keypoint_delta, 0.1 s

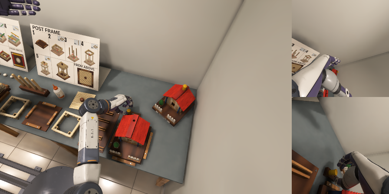R -75 709 393, 55 83 -9, 42 -18 89, 32, tips 15 23 124, 24 70 126, 6 70 125, -10 41 66, -21 39 60. L -366 224 475, 94 -1 -35, -33 -33 -88, 96, tips 15 12 123, 21 -106 124, 4 -106 125, -13 -107 122, -28 -104 102. Base. Camera 766, 2 83 55, 100 -3 0

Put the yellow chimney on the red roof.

R500519499503498509496501494t500504500i500494500m500496500r500499500l501500500 L500500500 B500500500
